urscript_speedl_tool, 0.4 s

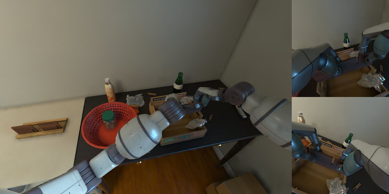R 292 576 527, -25 97 3, -20 -8 98, 1, tips 21 45 153, 29 66 155, 6 67 154. L 182 584 502, 38 90 20, 21 13 -97, 0, tips 21 -47 153, 28 -67 154, 6 -67 154. Base. Head 12 44. Camera 1528, 0 69 72, 100 0 0

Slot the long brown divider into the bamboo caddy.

speedl(in_tool([0.000, 0.000, 0.000, 0.00, 0.00, 0.00]), a=5) # right
rq_move(248) # right
set_thumb([0.000, -0.031, 0.010]) # right
set_index([-0.001, 0.027, 0.010]) # right
set_middle([0.000, 0.010, 0.003]) # right
speedl(in_tool([0.000, 0.000, 0.000, 0.00, 0.00, 0.00]), a=5) # left
rq_move(255) # left
set_thumb([-0.004, 0.001, 0.000]) # left
set_index([0.000, 0.000, 0.000]) # left
set_middle([0.000, 0.000, 0.000]) # left
set_base([0.000, 0.000, 0.000])
set_head([0.00, 0.00])
